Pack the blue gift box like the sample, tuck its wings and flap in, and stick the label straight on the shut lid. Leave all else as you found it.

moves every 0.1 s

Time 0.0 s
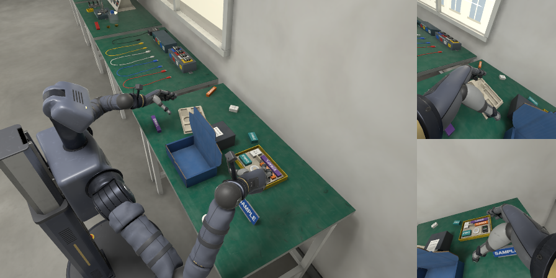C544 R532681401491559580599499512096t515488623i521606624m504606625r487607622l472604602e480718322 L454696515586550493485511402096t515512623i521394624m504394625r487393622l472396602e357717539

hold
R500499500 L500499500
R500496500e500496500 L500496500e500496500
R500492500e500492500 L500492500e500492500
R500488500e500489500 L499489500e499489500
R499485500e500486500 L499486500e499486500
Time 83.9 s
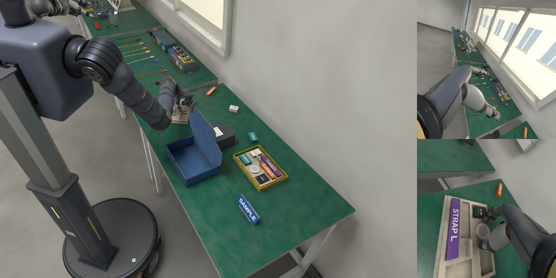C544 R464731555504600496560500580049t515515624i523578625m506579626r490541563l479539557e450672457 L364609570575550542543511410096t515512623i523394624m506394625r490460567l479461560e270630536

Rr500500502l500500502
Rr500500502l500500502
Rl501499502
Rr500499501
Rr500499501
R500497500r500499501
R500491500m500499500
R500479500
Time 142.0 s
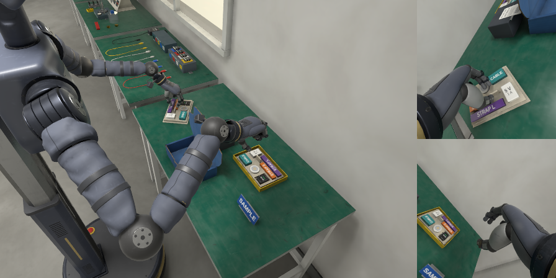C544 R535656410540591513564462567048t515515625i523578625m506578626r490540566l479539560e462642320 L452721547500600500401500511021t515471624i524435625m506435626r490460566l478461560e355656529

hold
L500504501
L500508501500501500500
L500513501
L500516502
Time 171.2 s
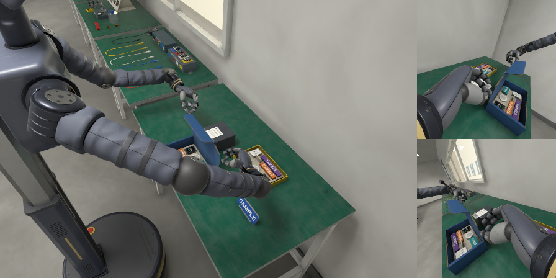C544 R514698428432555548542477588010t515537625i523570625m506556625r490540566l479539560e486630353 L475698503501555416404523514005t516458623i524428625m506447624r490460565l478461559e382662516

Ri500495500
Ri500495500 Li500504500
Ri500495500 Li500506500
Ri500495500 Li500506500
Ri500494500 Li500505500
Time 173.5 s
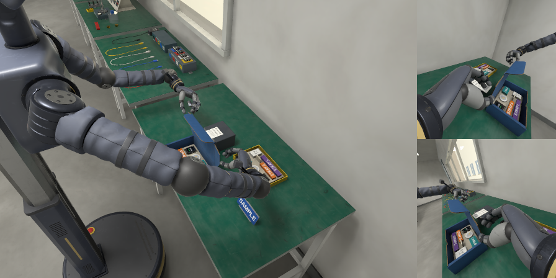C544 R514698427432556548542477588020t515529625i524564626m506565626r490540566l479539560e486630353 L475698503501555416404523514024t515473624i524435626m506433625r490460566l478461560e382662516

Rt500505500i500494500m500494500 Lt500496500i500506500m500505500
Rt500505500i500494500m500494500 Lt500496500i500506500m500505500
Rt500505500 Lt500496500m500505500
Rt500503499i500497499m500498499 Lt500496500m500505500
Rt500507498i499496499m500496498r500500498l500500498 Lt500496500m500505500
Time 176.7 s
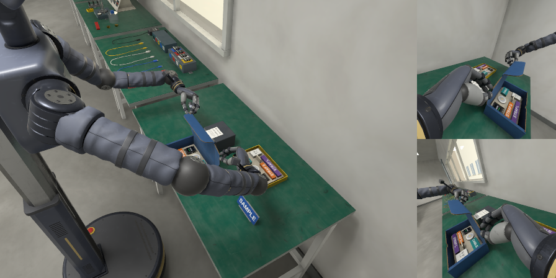C544 R512698430432556548542477588003t515538625i524556625m506556626r490540566l479539560e486629353 L476698500501555416404523514003t514462624i524444625m506444625r490460566l479460559e382663514

R497500501501500499500 L499499498501500498500
R495500499502500497500 L496500497502499497500t501499500
R493500497503501495500 L494500496502499495500
R491500496504502494500 L492500495503499493500
R491500496504502493500 L491500495503498493500t502499500
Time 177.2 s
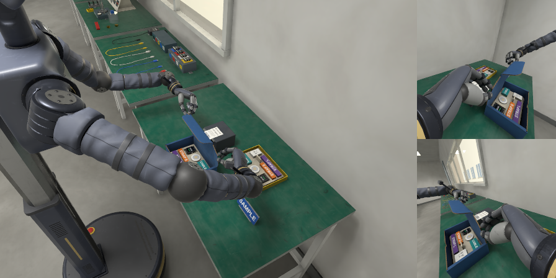C544 R510698429437558552542469585003t515537625i524556625m506556626r490540566l479539560e485629348 L474698498508558419406531514003t514463624i524444625m506444625r490460566l479460559e377666513

R491501496504501493500 L491501495503498493500
R492501497504501495500 L493501496502499494500t502499500
R495500498503501497500 L496500497501499496500
R498500499501500498500 L498500498
L499500498500500499500t502498500
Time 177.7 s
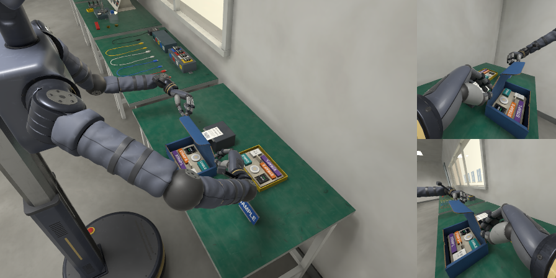C544 R507698428442560555540462583003t515538625i524556625m506556626r490540566l479539560e483629343 L471698497514560421408538513003t514463624i524444625m506444625r490460566l479460559e371669512

hold
R499500500t501500499 L500500499
hold
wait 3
R499501500501501501500t501502500i500498500m500498499 L499501498499499500500t502499499
R497501499501502501500t501504499i500497499m500497498r500500497l500500498 L498501497499498501500
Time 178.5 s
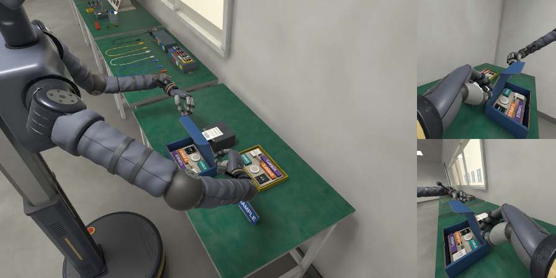C544 R507698428442560555540462583003t515537624i524556625m506556626r490540566l479539560e483630342 L471698497514560421408538513003t515462625i524444625m506444625r490460566l479460559e371669511

R495501499501503502500t501505499l500500497 L496501496498497501500
R494501499501504503500i499497499m500498499r500500497 L494501495497496501500
R494501500501505503500r500500497l501500497 L494501493496495501500
R493501500501506503500m500499500r500500497 L495502493496494501500
R493501501501506504500t502504499r500500497l500500498 L496502492496494501500t503498500
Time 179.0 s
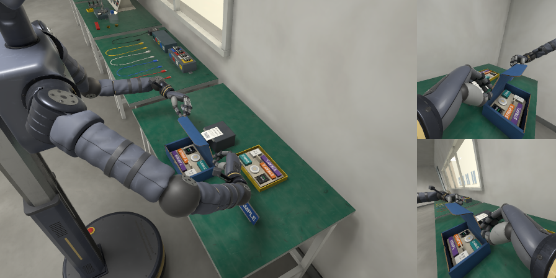C544 R505699427444557560548463580000t514539624i523555625m506552624r490540562l479539556e481630338 L469698495519556420407537504004t514463624i524444625m506444625r490460566l479460559e364671509

R492501502502506504500r500501498l500501498 L498501491496494501500
R492501503502507504500r500501498 L499501491496493501500
R491500505502507504500t502503499i500499499 L499501491496493500500t504496500
R492500505502505503500t502503499m500501500r499501499 L499501492496494500500t504495499
R494500505501503502500t501503499m500501501r499501500l500500501 L500500493497496500500t503493499
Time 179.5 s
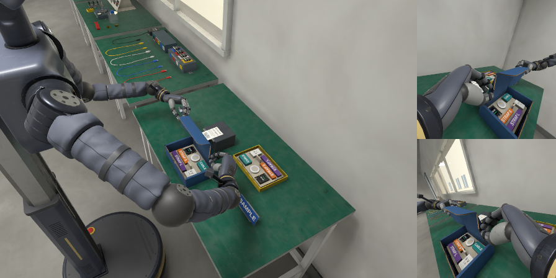C544 R502699428448551569560464572000t514538624i523553624m506552624r490541559l479540554e478632334 L467699493529551419407536489007t516466625i524444625m506444625r490460566l479460559e358674504

R497500503501502501500t501505499i500499500m500500501r500501501
Rt501506498m500499500r500501500 Lt501492498
Lt500492498
Rl500500499 L501500497t500491498
Rr500500499 Lt500491497
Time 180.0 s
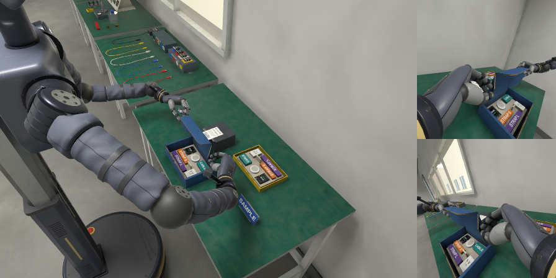C544 R502699428449550570562465570000t515538624i523553624m506552624r490542559l478540554e477632333 L467699492531550419407536487006t516464625i524443626m506444625r490460566l479460559e357674503

Rt501505499l500501499 Li500502499
Li499502500
Rt501504499 Lt501501499i499497500m500495500
R499499503t500501499i500502500m500503500r500500502l501500501 L502499498t500502499i499496500
R500499504500500500500t500497500i501506500m500507501l501499504 L503499498499500500500t501504499
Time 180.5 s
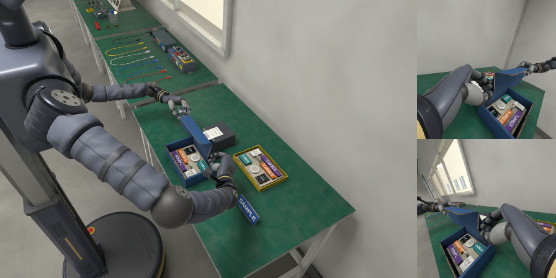C544 R502699428449550570562465570000t515538624i523553625m506552624r490542559l478541553e477632333 L468699492530550419407536487004t515461623i523443625m506442625r490460566l479460559e358674503

R500499505t500495501i501507501m500509502r500499507l501498506 L504499498t501504500i501497500
R499499504500501500500t500493501i501509501m500508501 L503499498499499500500t501506500i501497500m500497500
R499499504t501493501m500505501 L503499498t501506501
R499500503t501493500i500505500m500505500l500500501 L503500498500499500500t502508501i500496500m500495500
R500500504t501493500i500504500m500504500 L503500498t502507501
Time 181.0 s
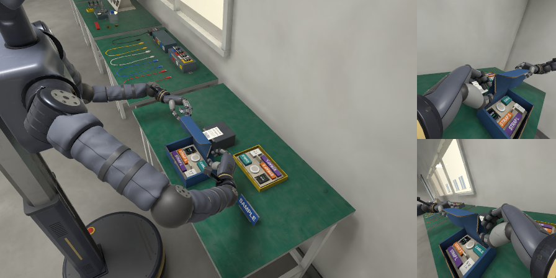C544 R502698430450550571563465570019t514529624i524563625m506563626r490541566l479539560e478632333 L469698491532549419408536486018t515470624i524437625m506436625r490460566l479460559e358675503

R500499504t501493500i500504500m500505500 L503499498t502508500i500495500m500495500
R500499503t501494500i500504500 L503499498t501507500
R500499503500499500500t502493500i500505500m500505500 L503499498500501500500t502508500i500495500m500496500
R500499504500498499500 L503499497501503501500m500497500
R500499504499497499500t502494500i500505500m500505500 L503499497501504501500t502506500i500495500m500495500
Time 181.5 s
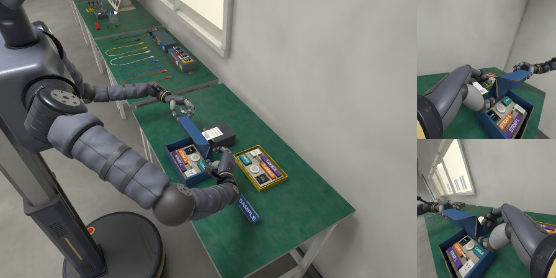C544 R502698432449550570561464571035t515520624i524570625m506570626r490541566l479539560e478632335 L471698490530550419407535488035t515481624i524430625m506430625r490460566l479460559e360674503

R499499504498496500500i500503500 L503499498501504501500
R499498504498496500500t502494500i500504500m500505500 L503499498501504501500t501506500i500495500m500495500
R499498505498495499500i500503500 L503499497502504501500t501504501e507495508
R499499505498495499500t502495500i500505500m500505500 L503499496502505501500t501505501i500495500m500496500
R499499505498495499500 L503499496502505501500i500497500m500497500
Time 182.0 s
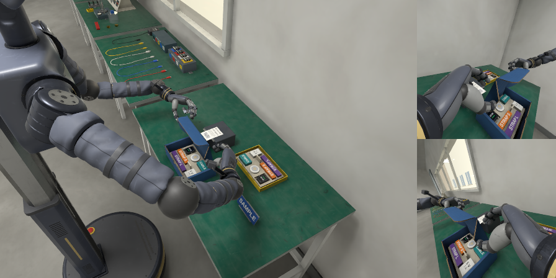C544 R502697433444553564555466576048t515513624i524575625m506576626r490541566l479539560e481630338 L472697489523553418406534496048t515487624i524424625m506424625r490460566l479460559e365672507

R497499505498495499500t502499500 L503499494501505501500
R496498506498495500500t502501500 L503499493501505501500t501500500
R495499506498495500500t502503500 L503498492502505501500t501498500
R495499507498495499500t502504500 L503498491502505502500t501497500
R494499508499495499500t502505500 L503499491502505501500t501497500
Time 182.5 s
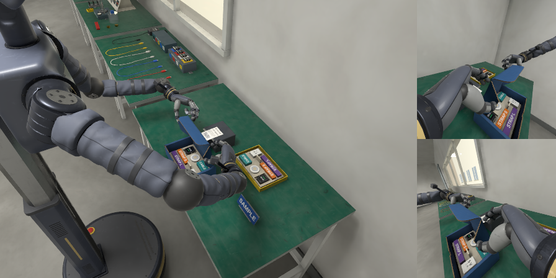C544 R500697436439556555546469583053t515511624i524578625m506579626r490541566l479539560e483629343 L473697486512556418405531507052t515489624i524422625m506422625r490460566l479460559e370670509

R495499508499496500500 L503499492501504501500t502496500
R497499506499497500500t502505501 L504499494501503501500t502496500
R497499506499498500500t502504501 L503499494t501496500i500502500m500501500
R497499505499498500500t501506500i500497500m500497499l500500499 L503499494500502500500t501491500i500504500m500504500r500500499l500500499
R497499505t500509499i500496500m500496499r500500498l500500498 L502499495r500500497l500500498
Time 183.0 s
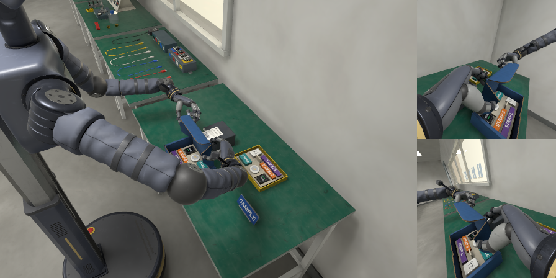C544 R498697439436557551541470586051t515512625i524579625m506579626r490541566l479539560e485628346 L475696483507557418405530513051t515488624i524422625m506422625r490460566l479460559e373670509

R498499504r500500497l501500497e503497504 L502499496500501500500i500504499
R498500503i500497500m500497500 L502500496t501492499i500504499m500503499r500500497l501500498
R499500503500499500500t501507500i500496500m500497500r500500497l501500497 L502499497i500504500r500500497l501499498
Rt501506500i500497500r500500497 Lt500494499i500502500l501499498
Rt501504500i500498500 Lt500497500m500500501r500499498l500500498
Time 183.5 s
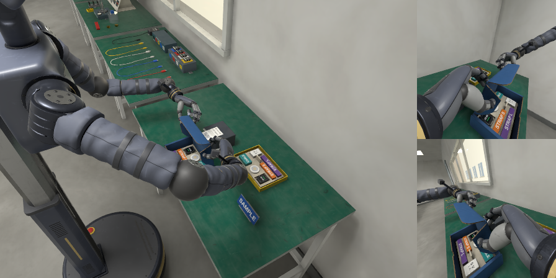C544 R498696440435558549540471587042t515517624i524574625m506573625r490540562l479539556e486627348 L476696482506558418405530514040t515482624i523427625m506427624r490460561l479460556e374670509

Rt501502500i500499500m500501500r500501498l500501499 L500500498t500498500m500499501l500500499
Ri500500499r500501500l500501500 Lt501499500i500499500r500499500
R498500500500500499500t501501500i500501500m500502500r500500501l500500501 L499500498501500500500t501499500m500499500r500500502l500500501
R494501498501500497500r500500502l500500502 L495501497502500498500l500501502
R491502496502500496500r500500502 L491503495502500496500t501499500m500499500r500500502
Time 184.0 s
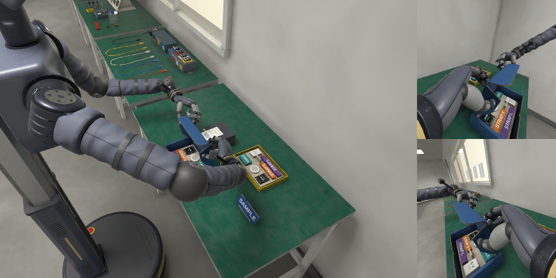C544 R497697440436559549539470587043t514516624i524575625m506574625r490541561l479540556e486627347 L475696481506559419406530515042t514483624i523426625m506426625r490459562l478460556e374670509

R489505495503500495500t501501500r500500502l500500502 L488505494502500495500r500500502l500500502
R488507494503501494500 L488507494503500494500t501500500
R489508495503501495500 L490509494503500494500
R490509495503500496500r500500501 L491509494502500495500r500500501
R491510496503500496500 L491510494502500496500l501501501
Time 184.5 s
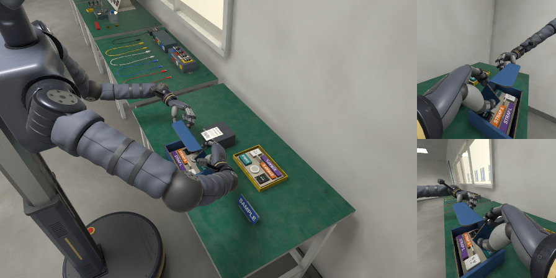C544 R492701437442562553536461585043t514517624i524575625m506575625r490541564l479540558e483630342 L470701478512562422409539517043t514483624i523426625m506426625r490459564l478460558e367673506

R490510496503500495500 L490510495502499496500
R490511495503500495500l500500501 L490511494502499495500
R490511495503500495500 L490512494503500494500
R490513495502500495500 L491512494503500495500
R491513496502500495500 L491513495502500496500
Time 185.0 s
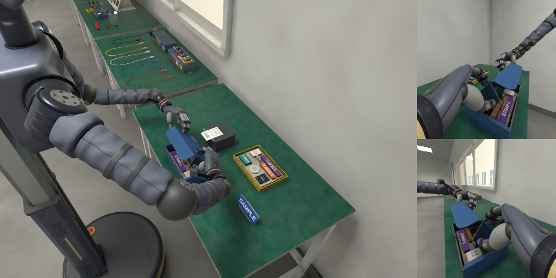C544 R487707435448564556532454583043t515517624i524575625m506575625r490541564l478540558e479634339 L465707476518564426413546518043t514483624i523425625m506426625r491459564l479461558e361675502

R492512496502500496500 L492513496502500496500
R493512496502501497500 L493512496502500497500
R495512497502501498500t501500500 L494511498501500497500
R496511497501500498500 L495511499501500497500
R498508497 L496509500500501496500
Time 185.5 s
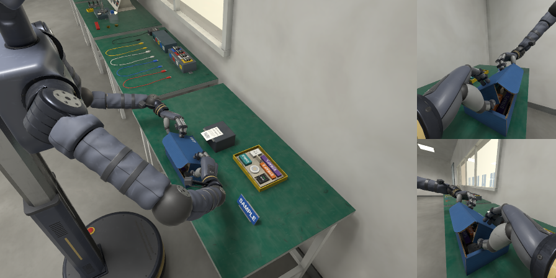C544 R484713433451565558529450581045t514516624i524576625m506576625r490541564l478540558e477639338 L462712474522565427416551520044t514484624i523425625m507424625r491459564l479461558e358677498

R499504498 L497507500500503492500
R502499498500500500500 L497506500499506486500t500499500m500501500
R504493497 L496505500498508482500t500501500i500499500m500499500
R507487496t501501500i500502500m500502500r500500502l500500501 L496504500498509480500t499503500i500498500m500498500
R508484495t500499500i500503500m500503500 L496504500499509481500t499501500i500499500m500499500
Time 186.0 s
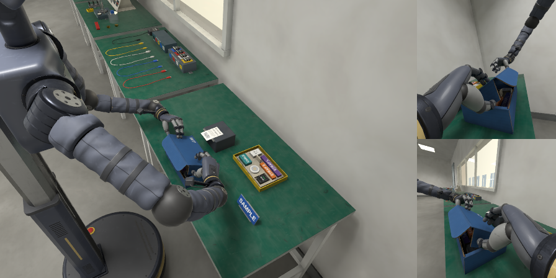C544 R486710431451565558529450581045t515516624i524576625m506576625r490541565l478540559e477637337 L460715475531555422438573528048t514485624i523422625m507422626r491459564l479461558e364677495

R507483495t500499500 L498503500499506486500t500502500i500499500m500499500
R504480497t500495500i500506500m500506500l501499500 L499502499499504492500t499505500i500498500m500497500
R500472500499501499500t500487500i500513500m500513500r500499500 Lt498506500
R496465505496505499500t500480500i500520500m500521500 L500502499t497507500
R489464511490511498500t500481500i500517500m500518500 Lt497508500
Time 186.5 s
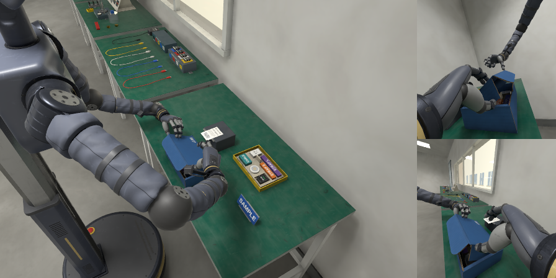C544 R487696432455569557533453582080t515500625i524595626m506594625r491540566l479539559e477628330 L460715475532551420447580530050t516484624i523419625m507419626r491459564l479461558e370677495

R483468517485517497500i500510500m500511500 Lt496509500
R481477520483520498500i500504500 Lt496510500i500501500
R481486520481520499500 Lt496510500
R482494520480520501500 Lt496511500
R482499521480521502500 Lt496511500
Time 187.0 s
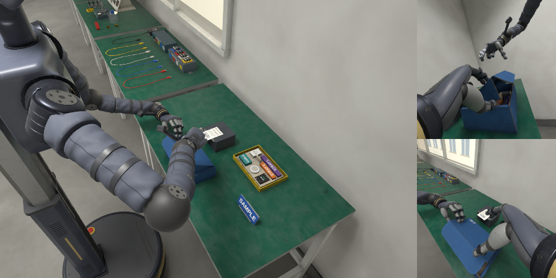C544 R477687441475587543561480576094t515492624i524602626m506601625r491540566l479539559e477621326 L459714475532551420447580530051t515486624i523420625m507419626r491459564l479461558e370677495

R482503522480523503500 Lt496512500
R482510523480523504500 Lt496512500
R482526524480523507500 Lt496513500
R484538522481521508500 Lt496513499
R492541513488512505500 Lt495514499
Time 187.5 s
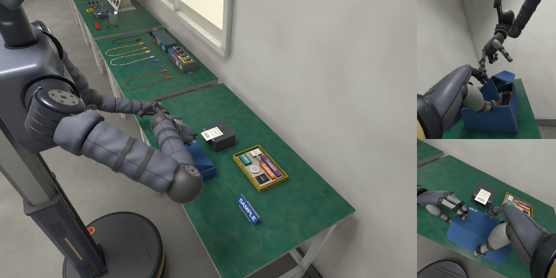C544 R467699452477595521587510549094t515492624i524602626m506601625r491540566l479539559e483636352 L460714475532551420447580530051t515486624i523420625m507419626r491459564l479461558e370677495

R499535505496504501500
R503523500 Lt494515499
R503511500 Lt494516499
R503504501
Lt496515499i501499500m500499500r500501502l500500501
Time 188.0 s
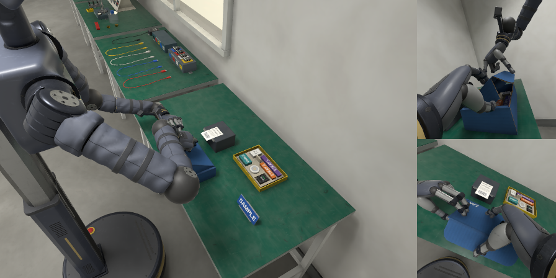C544 R468708453478595520587511547094t515492624i524602626m506601625r491540566l479539559e480642355 L460714474532551420447580530053t514487624i523420625m507419626r491459564l479461558e370677495

Lt499504500i500501500m500502499
Lt500496500i500504500m500505499r499500500l500500499
Lt500494500i500505500r500500497l500500497
Lt500498500i500504500m500502500r500500497
Lt500496500i500508500m500504500r500500497l500499498
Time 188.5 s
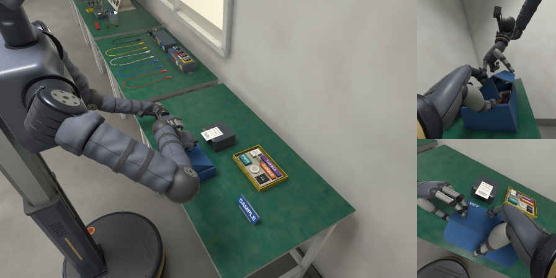C544 R468708453478595520587511548094t515492624i524602626m506601625r491540566l479539559e481642355 L459715475532551420447580530047t515483624i524419625m507423625r490460563l479461556e370677495

Lm500505500r500500497l501499498
Lt500499500i499506500m500503500
R501501500 Lt500501500m500501500r500499498l500499498
R502502501500500499500 Lt500502500i499503500r500499500l500499500
R502504501501500497500 Ll500500501
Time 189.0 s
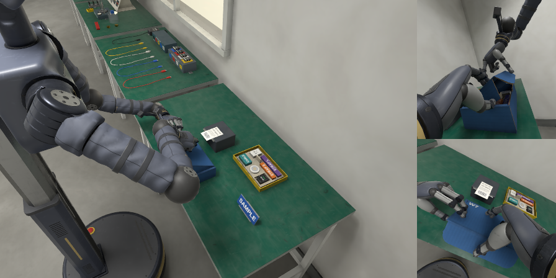C544 R469708453478596520587510547094t515492624i524602626m506601625r491540566l479539559e480642356 L459715474532551420448580530044t515483624i524422626m507425625r490459560l479459554e370677495

R502505501502500496500 Lt500502500i500502500m499500500r500500502l500501502
R504505502503500495500e498503500 Lt500503500
R506505503504500494500t500501500m500499500 Lt500502500i500501500
R507505504504501493500t500506501i500499500m500497500r500500499 L500502500501500501500t500501500m501500500r500500499l500499499
R507506503503501493500t500510502i500497500m500496500r500500497l500501498 L500502500501501501500i500499500m501499500
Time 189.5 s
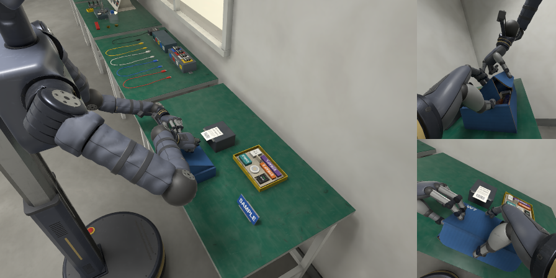C544 R472711454489596526588497547094t515491624i524601626m506599625r491540565l479539559e479645355 L459715474532551420448580530045t515483624i524421626m506424625r491459562l478460556e370677495

R506505503503500494500l500500497 L500502500502501501500t500503500i500497500m501497500
R504504502503500495500t500510502i500497501m500497501r500500497 L500503499502501501500t500501500i500499500m500499500
R502504501502500496500m500497500r500500497l500500498 L500503499502501501500t500503500m500499500
R500505500502500496500t500510501i500497500m500497500l500501498 L500503499503502501500t500502500i500502500m500502500
R499506499502500496500t500510501i500497500m500497500r499501498 L500503499504503502500i500503500
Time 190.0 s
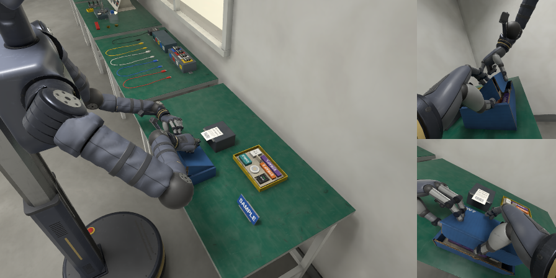C544 R473713455496596529587489547085t515496625i524596627m506595625r491540561l479539555e477648355 L459716474530554421448578534045t516481624i524419626m507423625r491459561l478459555e371676495

R499506499502500496500r499501498l501501498 L500503499505503502500t499500501i500501500m500501500r500500505l501502505
R499507499503500495500t500499500i500503499m500503500r499500500l501500500 L500503499505503502500t500495500i500503499m499503499r500500504l501501503
R499507499503501494500t500498499i500502499r500500505l500499504 L500504498506503503500t499495500i500504499m499504499r499500502
R498507499503501495500t500498499l500499505 L500504498507503503500l500500499
R498506499502500496500r500500504 L500503498507503503500t500497500i500504500m500505500r500500498
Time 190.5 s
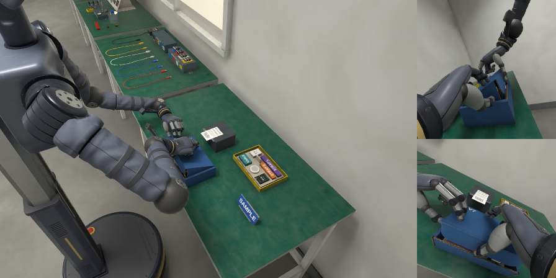C544 R471716455505594534586479546088t515493624i524597626m506597625r490540565l479539558e473652354 L459717474523563426448572545036t516476623i524423625m506425625r490460564l479461558e370676498

R499505499502500497500r500500502 L500503498507503503500
R500503499501500497500t500504501l500500501e499501501 L501503498507503504500t500498500i500503500m500505499
L501503498507502504500t500497500m500504500
R500500500t499506501 L500503498506502503500
R498499499 L500504499505502503500
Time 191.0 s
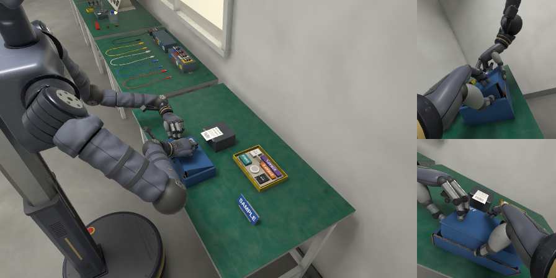C544 R471717454508593535585476546088t515493624i524597625m506597625r490540566l478539560e472652354 L458717474517572432447564555031t516473624i524426625m506427625r490460563l479461557e370675500

R494496496t499507502 L500504498504501503500
R491493492t500507502
R490489488 L500503499501500501500
R494482484t500499500 Ll500500499
R499477483t500497499e505486482 Lm500503499
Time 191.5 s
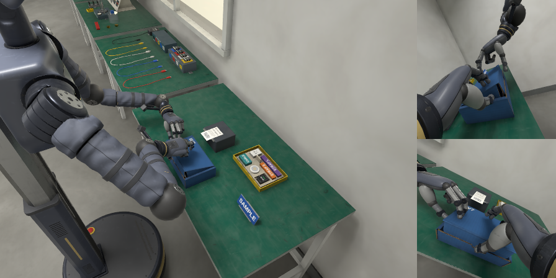C544 R467712449508593535585476546082t515500625i524597625m506597625r490540566l478539560e472651349 L458718474515573434446562557030t516472623i524427625m506427625r490460563l479461557e370674501

R502478484e506485483
R502483487e504488486 Lr500499499
R502491493e502493492
Re501497498
Ll500499499
R500500500
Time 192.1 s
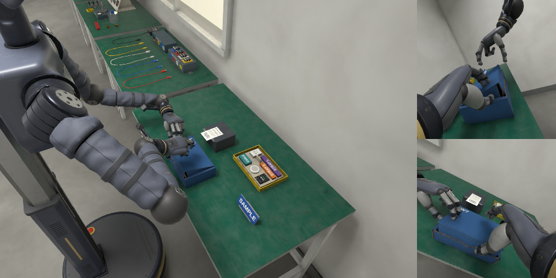C544 R468704444508593535585476546085t514497624i524597625m506597625r490540566l478539560e474646343 L458718474515574434446562557030t516471623i524427625m506427625r490459562l478460556e370674501

hold
L500502498
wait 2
Rt501499500 Lt499498500i500503500m500505500
Rt500498500i498502500m499491499
Rt500495500i495505500m499472490
Rt500493499i494507499m499453469
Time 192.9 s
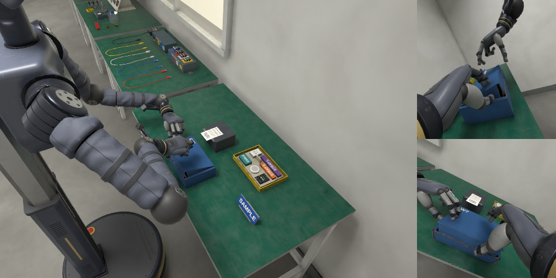C544 R468704444508593535585476546081t515493624i520601625m505576620r490540566l478539560e474646343 L458718474515574434446562557028t516472624i524429625m506428625r490459562l478460556e370674501

Rt501493499i494505499m501458456
Ri496503499m501477465
Rm501494483
Rm500498493
Rm500500495
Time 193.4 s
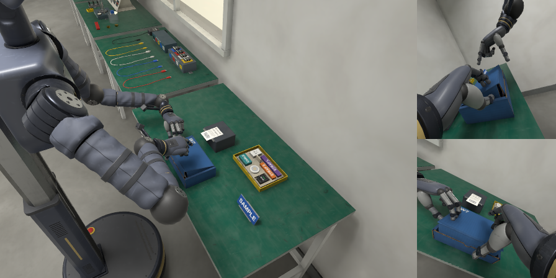C544 R468704444508593535585476546071t516488623i515605624m506543577r490540566l478539560e474646343 L458718474515574434446562557028t516472624i524429625m506428625r490459562l478460556e370674501

hold
Rt500509502i500491502 L500502498501500501500
Rt500517502i500483502 L500502498504501503500r500500499
Ri500484501 L500502497508503505500e500497509
Rt500511500i500489500 L501503497512505506500
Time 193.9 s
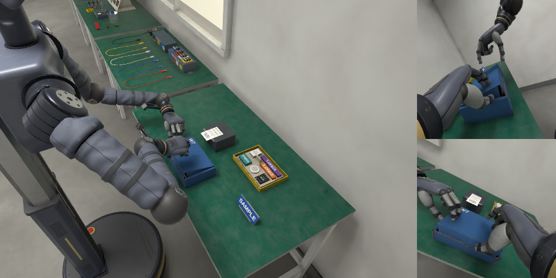C544 R468704444508593535585476546047t516504625i515588626m506544575r490540566l478539560e474646343 L458718473510579439446556563027t516471624i524429625m506429625r490459561l478460555e370674502

Rt500509499i500490499 L500503496516506507500r500500501l501500501
Rt500510500i500489500 L500503495518507508500
Rt500511500i500488500 L500503495519507509500t500498500i500502500m500505500
Rt500511500i500488500 L500504495521507510500m500504500
Rt500509500i500488500 L500505495522506511500t500497500m500504500
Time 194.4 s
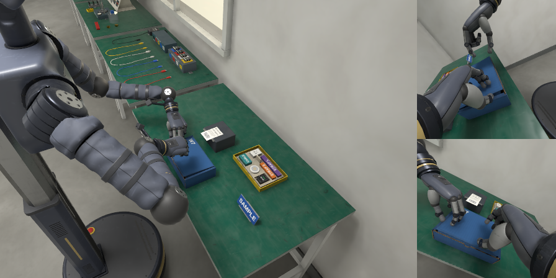C544 R468704444508593535585476546026t516517625i515573625m506544575r490540566l478539560e474646343 L458719473493593465449527582022t516469623i524431625m506431625r490459562l479460556e375670508

Rt500509500i500495500 L500505495522506511500i500502499m500504499
Rt500505500i500498500 L500505495521506511500t500497499i499503499m500505499
Rt500504499i500495499m500500499l501500499 L500505497517504510500t500496499
Rt499503500i499498500l501500500 L500505498513502507500t501495499i500503500m500504500
R500500501t500503499i500497499 L499505501508501504500t500496499i500502500m500503500
